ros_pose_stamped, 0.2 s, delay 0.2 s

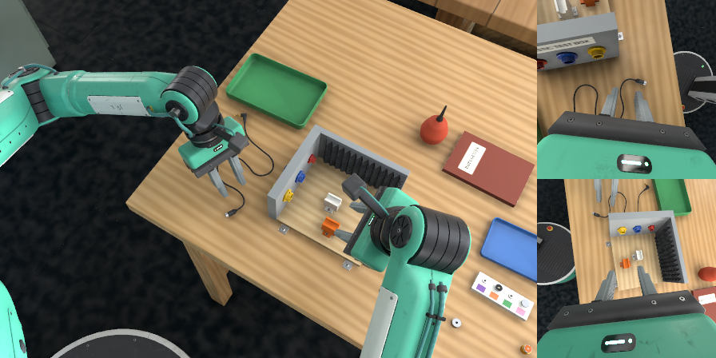R 646 87 142, -13 54 -83, 78 57 25, 40. L 500 270 44, 12 -38 -92, -96 -27 -1, 30. Camera 430 -153 883, 15 43 -89, 93 -37 -2
right_pose: {position: {x: 0.6464, y: 0.0868, z: 0.1416}, orientation: {x: -0.403, y: -0.869, z: -0.227, w: 0.178}}
right_gripper: {position: 0.0400}
left_pose: {position: {x: 0.5005, y: 0.2702, z: 0.0445}, orientation: {x: 0.780, y: -0.592, z: 0.165, w: 0.118}}
left_gripper: {position: 0.0300}

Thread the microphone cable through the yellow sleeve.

right_pose: {position: {x: 0.6464, y: 0.0867, z: 0.1417}, orientation: {x: -0.403, y: -0.869, z: -0.227, w: 0.178}}
left_pose: {position: {x: 0.5039, y: 0.2615, z: 0.0369}, orientation: {x: 0.718, y: -0.677, z: 0.124, w: 0.101}}
left_gripper: {position: 0.0260}
